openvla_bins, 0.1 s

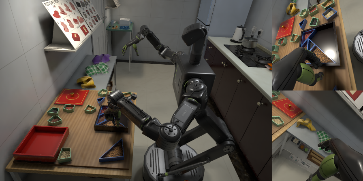R -46 -298 1501, -4 84 54, -100 -6 1, 96, tips 15 -12 123, 21 106 124, 4 106 125, -13 107 122, -28 104 102. L -108 185 1015, 10 93 35, 44 27 -86, 14, tips 15 -32 124, 24 -61 125, 6 -61 125, -10 -41 65, -22 -40 59. Base. Camera 798, 4 -84 -54

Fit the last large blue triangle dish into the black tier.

128 128 128 128 128 128 255 128 128 128 128 128 128 128 128 128 128 128 128 128 128 128 128 132 121 129 104 114 38 128 128 128 128 128 128 128 128 128 128 129 129 128 128 128 128 128 128
